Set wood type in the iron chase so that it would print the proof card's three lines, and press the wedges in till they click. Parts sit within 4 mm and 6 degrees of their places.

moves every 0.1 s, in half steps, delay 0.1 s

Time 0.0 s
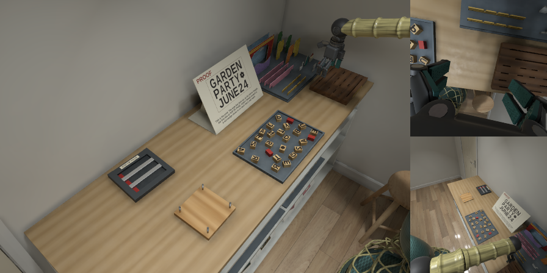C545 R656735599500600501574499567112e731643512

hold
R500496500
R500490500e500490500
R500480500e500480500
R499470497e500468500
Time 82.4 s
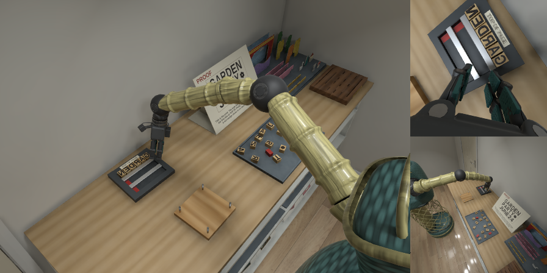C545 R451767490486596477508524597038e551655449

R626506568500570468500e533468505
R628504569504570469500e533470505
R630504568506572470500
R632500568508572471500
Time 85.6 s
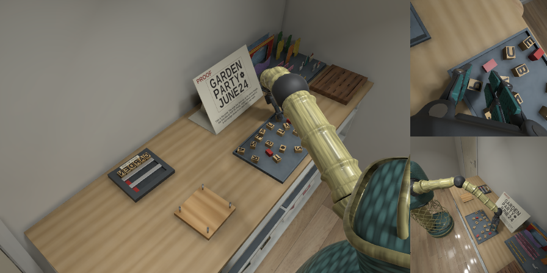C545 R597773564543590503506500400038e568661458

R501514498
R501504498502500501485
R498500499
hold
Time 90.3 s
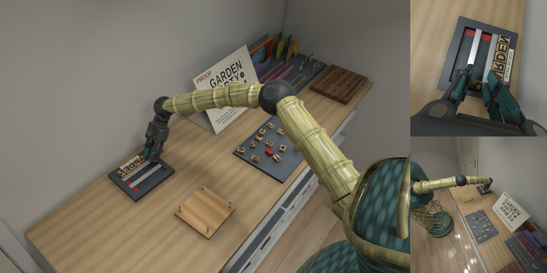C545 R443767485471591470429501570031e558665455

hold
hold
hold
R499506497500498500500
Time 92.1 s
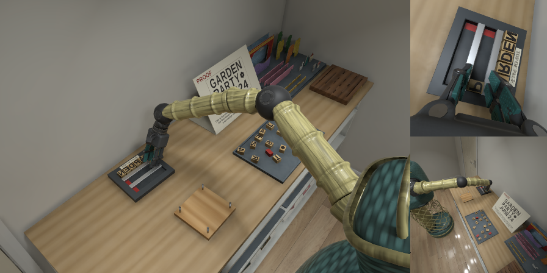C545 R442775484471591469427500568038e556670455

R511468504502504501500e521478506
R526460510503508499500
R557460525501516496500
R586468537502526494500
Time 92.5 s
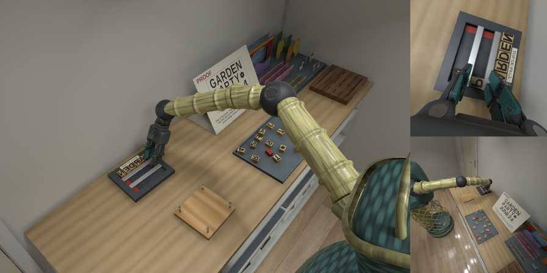C545 R445769485470591471429499570038e561665456

R609482546502532494500
R620494551502536494500
R625500555503538493500
R625500555502536494500
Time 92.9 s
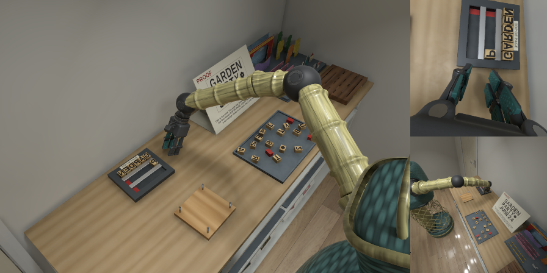C545 R463765493468592478443500582038e579653459

R626498555501536496500e593464505
R629500554501538496500e590466502
R628500556501538496500e588468497
R626500555501538498500
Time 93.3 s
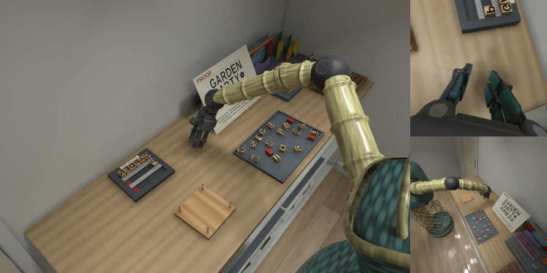C545 R495765507466594491473500596038e599644460

R627498554503538499500
R629498554502538501500
R628498556502538501500
R628500556501536503500
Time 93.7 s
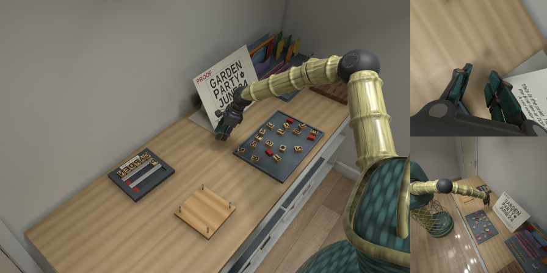C545 R523765519464593502502498600038e618639458

R622500551501534503500
R613502546501532503500
R599506542500528504500
R585510536500524504500
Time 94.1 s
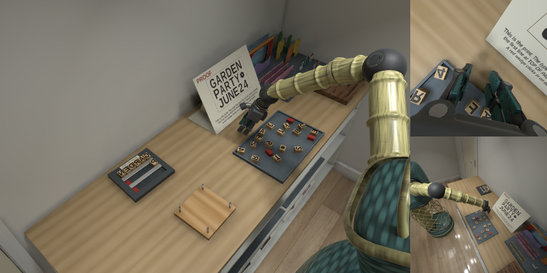C545 R550766530463592512528499596038e635637455

R570514528501520503500
R554514522502516501500
R535512514502510501500
R520508508502506501500
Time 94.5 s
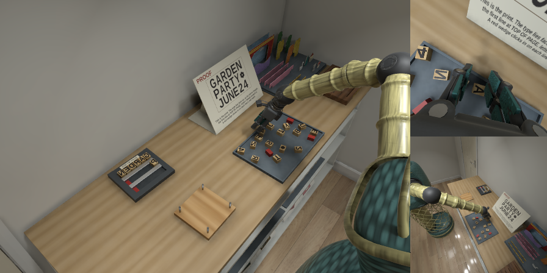C545 R566769537462591518542499591038e644639454

R512504503500504500500
R504500500
hold
hold
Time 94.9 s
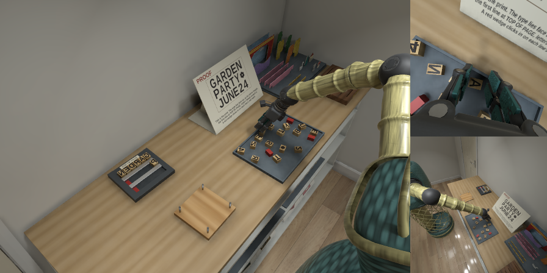C545 R570770538463591519545500589038e646640454

hold
hold
R498508499
R498518499499500502500
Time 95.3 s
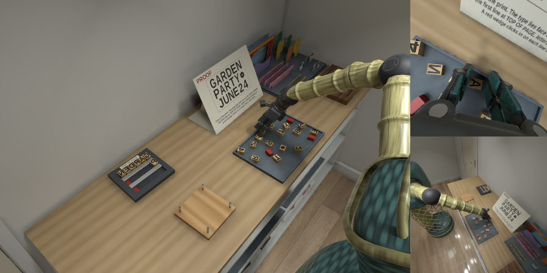C545 R569770538463591519545500589038e646640454

R498522499
R500520500
R499514497
R497506497502500501485
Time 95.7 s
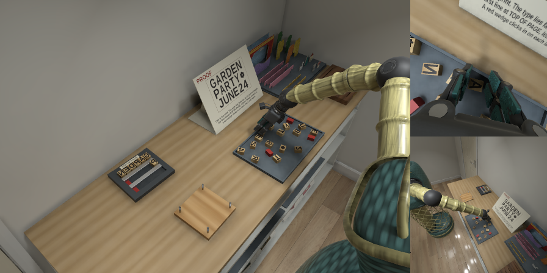C545 R569774538462591519545500589038e646644455

hold
R499500497
hold
hold
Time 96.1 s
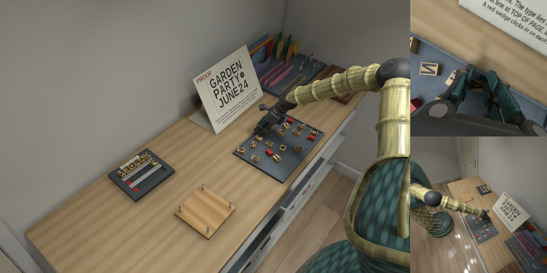C545 R569776538462590519545500589031e646644455

hold
hold
R500490500
R500476500
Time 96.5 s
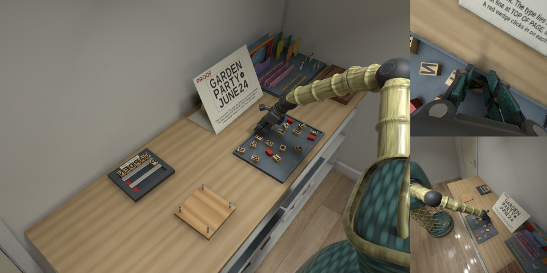C545 R569776538462590519545500589031e646645455

R497458497
R493448495501498498500
R477450488499494497500
R453460479500488496500
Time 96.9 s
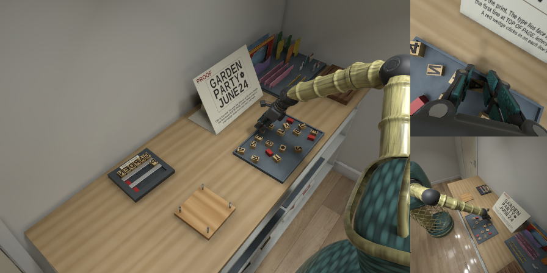C545 R569769538462590520545499589031e646640453

R420476463500480494500
R392490452499472493500e439494512
R375498445499466493500
R369500441498464495500
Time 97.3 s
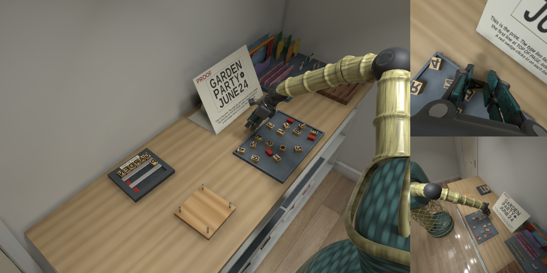C545 R553763531463592514531498595031e636635454

R367498440500464496500
R369498439499464497500
R368498438498464499500
R368498438498462499500
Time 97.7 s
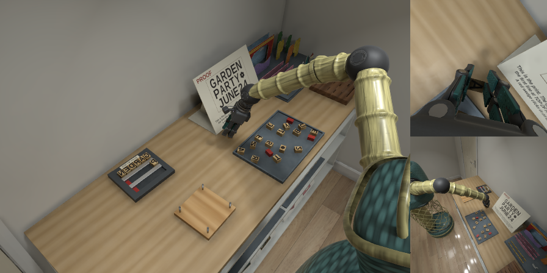C545 R528763520465594505508498600031e618636457

R369498439498462499500
R369498439497464501500
R371498439497464501500e418536506
R373498440499464504500
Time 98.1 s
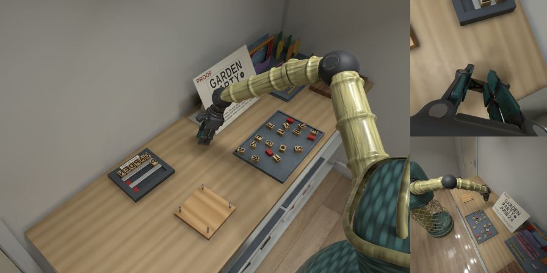C545 R496763506467594492477500597031e599641459

R374498443499464504500
R376498444498464506500
R382500446498468506500
R391502449498470506500
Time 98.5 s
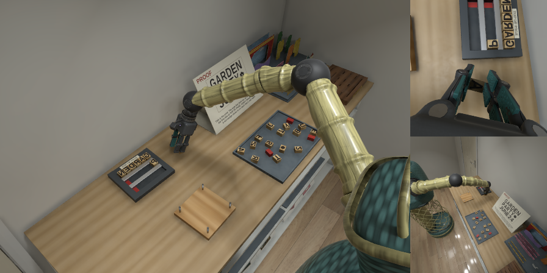C545 R468763493469593481451501587031e579649458

R404506455498472506500
R419510461498478506500
R435514469498482506500
R449514477498486506500
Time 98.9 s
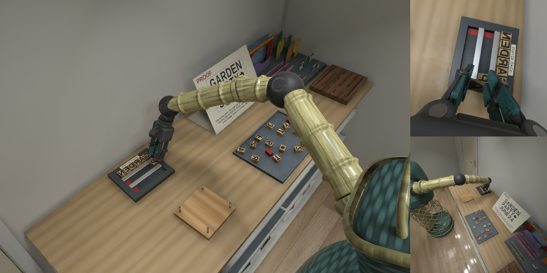C545 R447765483471592473434501575031e562659455

R466514484499490504500
R478508489
R490504494499498502500
R495500496
